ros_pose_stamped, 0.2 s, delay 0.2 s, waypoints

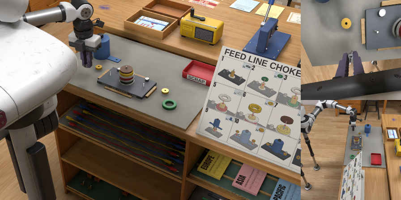R 679 241 83, 1 0 -100, 22 -98 0, 12. Base. Camera -223 -704 929, 64 46 -62, 59 -80 2
pose: {position: {x: 0.6786, y: 0.2414, z: 0.0827}, orientation: {x: 0.994, y: 0.111, z: 0.004, w: 0.002}}
gripper: {position: 0.0118}
base: {forward: 0.0000, left: 0.0000, turn_left: 0.000}

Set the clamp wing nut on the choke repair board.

pose: {position: {x: 0.6770, y: 0.2445, z: 0.0420}, orientation: {x: 0.998, y: 0.060, z: 0.004, w: 0.000}}
gripper: {position: 0.0000}
base: {forward: -0.0006, left: 0.0006, turn_left: 0.000}
